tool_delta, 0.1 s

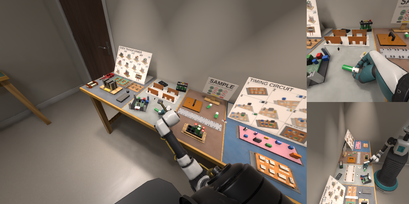R 77 555 502, -48 78 41, 65 0 76, 5, tips 16 32 125, 15 61 126, 6 44 71, -10 40 63, -21 39 57. Base. Head -30 38. Camera 567, 3 67 74, 100 -4 0

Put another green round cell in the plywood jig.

R500500500500500500495t500508498i501492498m500500496r500500496l501501497 B500500500 E500500
